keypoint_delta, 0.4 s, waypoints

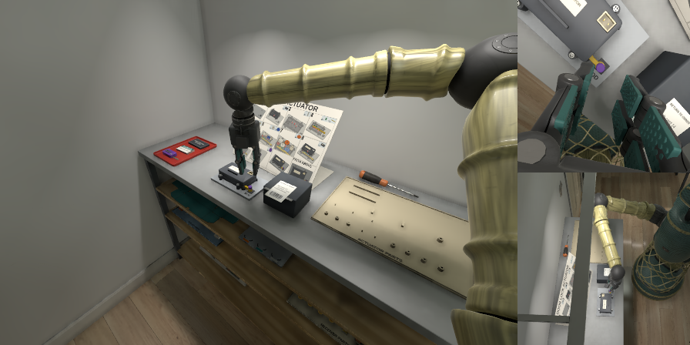R -31 366 588, 7 100 6, 98 -6 -18, 32. Base. Camera 490, 0 55 83, 100 0 0

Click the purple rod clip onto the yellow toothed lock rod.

R511523504495500460485502526 B500500500
